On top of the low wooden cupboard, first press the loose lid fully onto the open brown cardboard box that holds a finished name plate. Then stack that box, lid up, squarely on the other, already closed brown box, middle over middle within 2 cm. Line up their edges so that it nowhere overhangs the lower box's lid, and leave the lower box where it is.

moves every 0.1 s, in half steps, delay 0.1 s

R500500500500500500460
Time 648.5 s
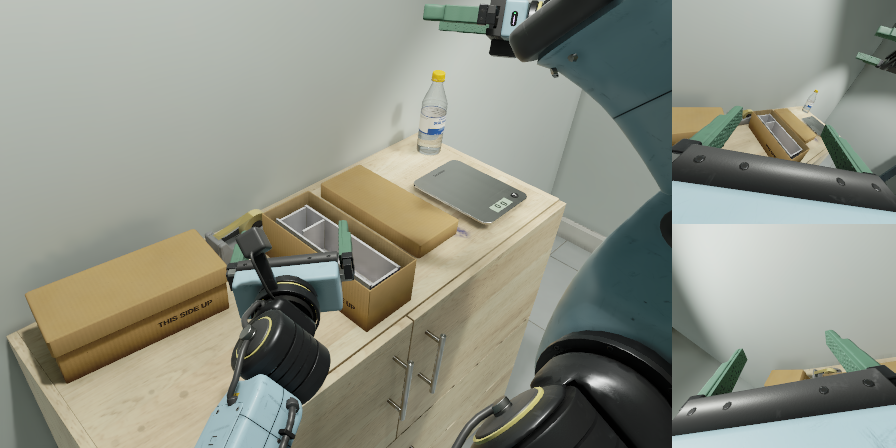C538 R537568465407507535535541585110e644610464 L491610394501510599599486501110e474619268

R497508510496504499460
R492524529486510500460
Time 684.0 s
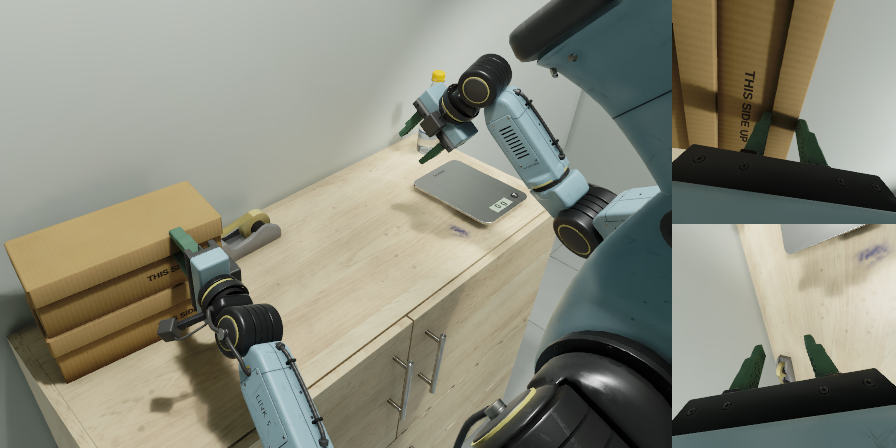C538 R541643499459582540558557443055e611645447 L441643428439496579503400497035e510666322

hold
hold
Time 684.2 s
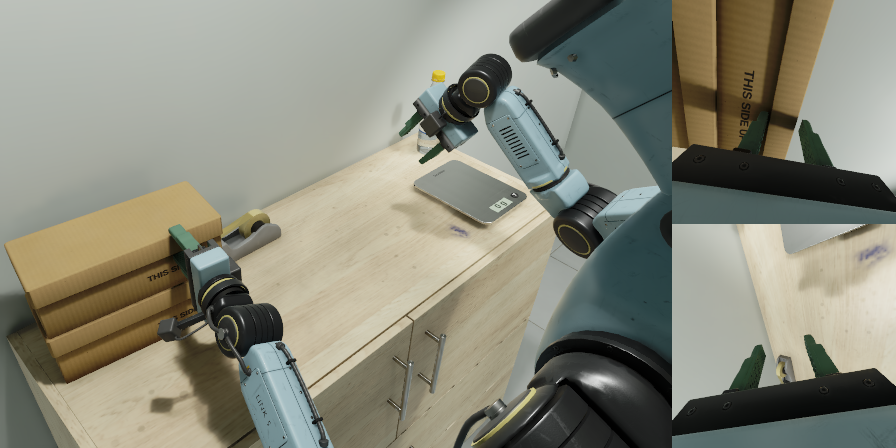C538 R541643499459582540558557443055e611645447 L441643428439496579503400497055e510666322

hold
L510500485
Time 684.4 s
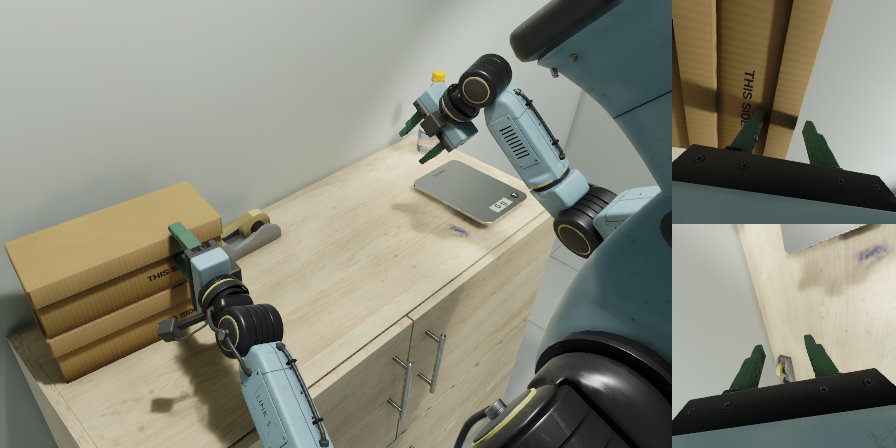C538 R541643499459582540558557443055e611645447 L441643428439496579503400497055e510666322

L525496464
L541484446
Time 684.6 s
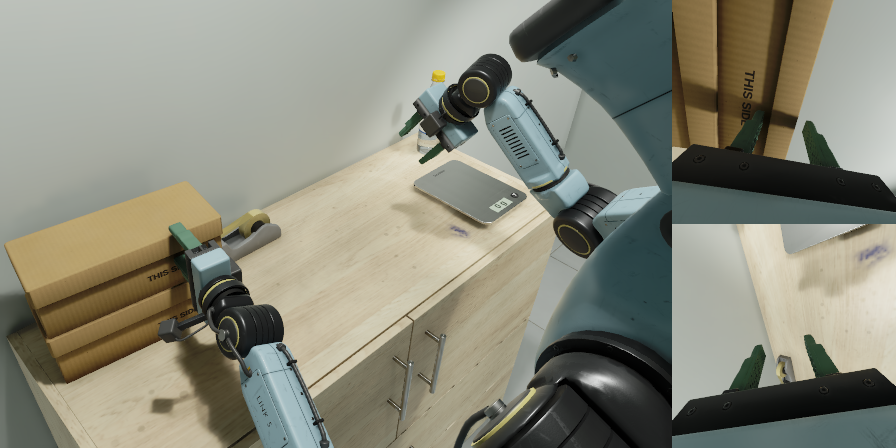C538 R541643499459582540558557443055e611645447 L443643426439496579503400497055e512667318

L550470433
L548466436
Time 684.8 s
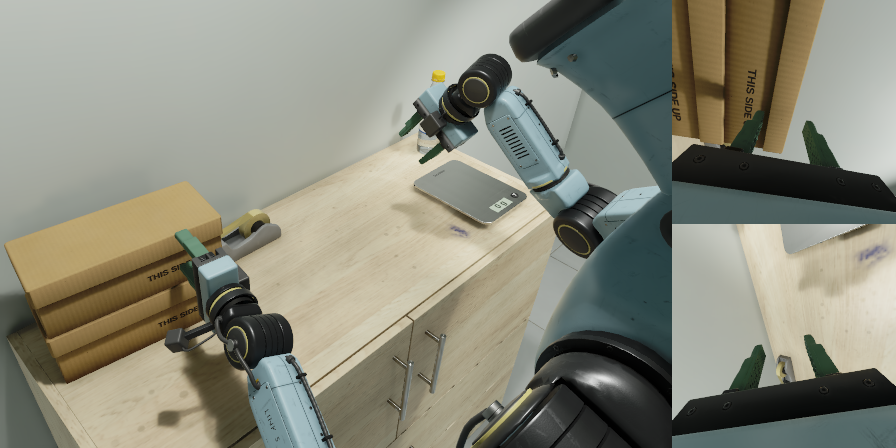C538 R541643499459582540558557443055e611645447 L448641420439496579503400497055e514669311

L539470449
L524480470
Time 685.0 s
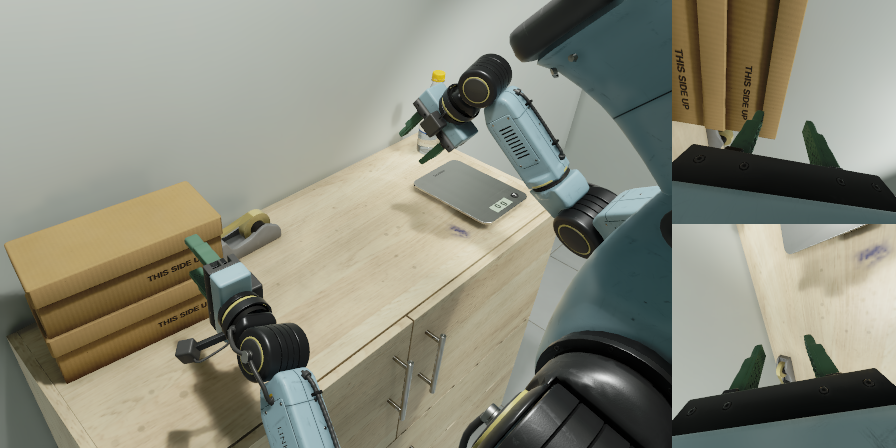C538 R541643499459582540558557443055e611645447 L453637413439496579503400497055e515670306

hold
hold
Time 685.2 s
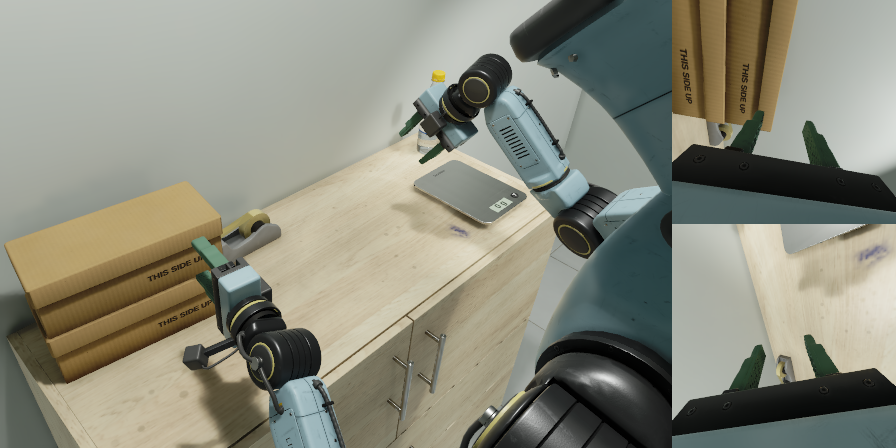C538 R541643499459582540558557443055e611645447 L455636410439496579503400497055e516670305

hold
hold
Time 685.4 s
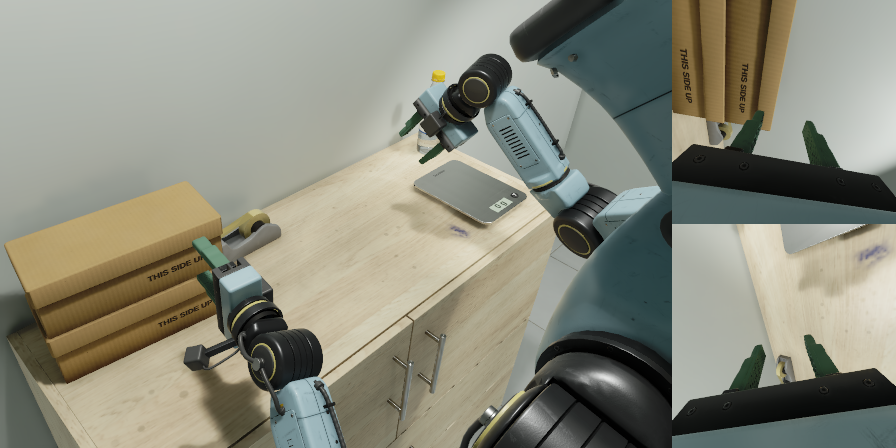C538 R541643499459582540558557443055e611645447 L455636410439496579503400497055e516670305

L500500500
hold
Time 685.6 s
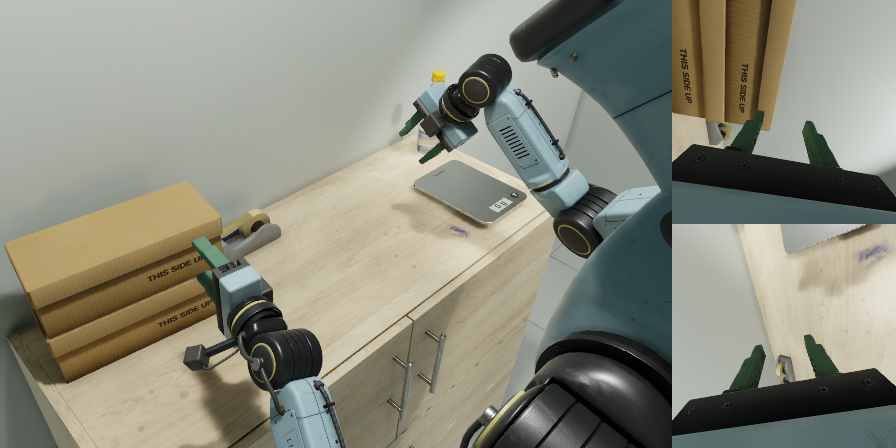C538 R541643499459582540558557443055e611645447 L455636410439496579503400497055e516670305

hold
hold
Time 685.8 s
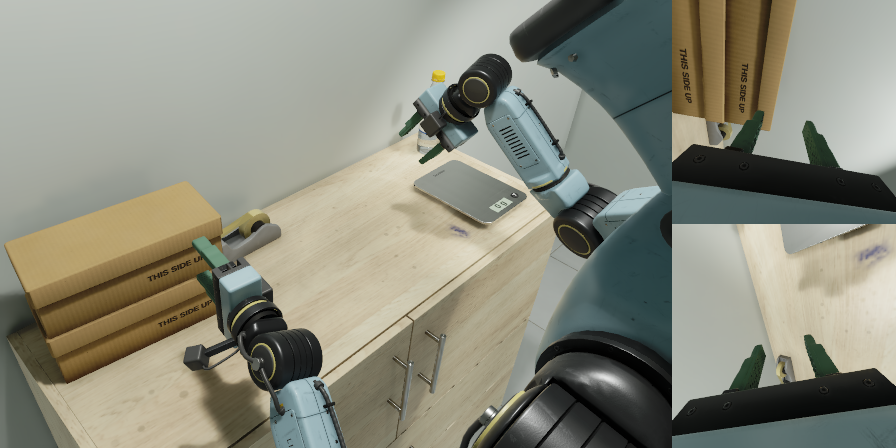C538 R541643499459582540558557443055e611645447 L455636411439496579503400497055e516670305

hold
hold
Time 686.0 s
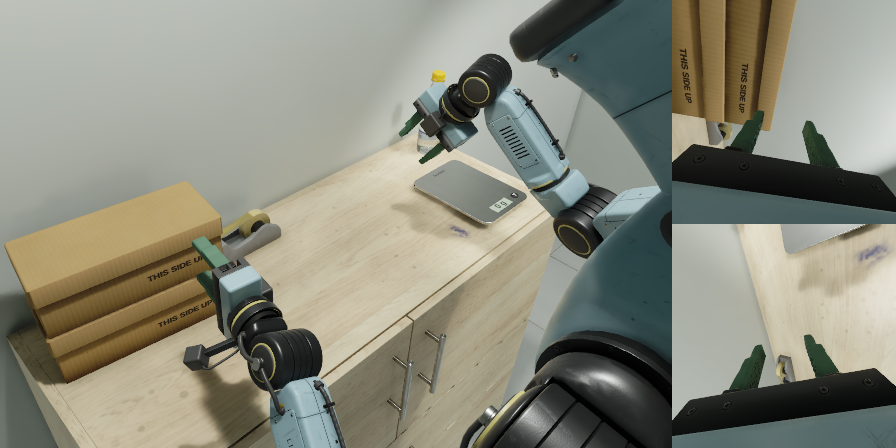C538 R541643499459582540558557443055e611645447 L455636410439496579503400497055e516670305

done
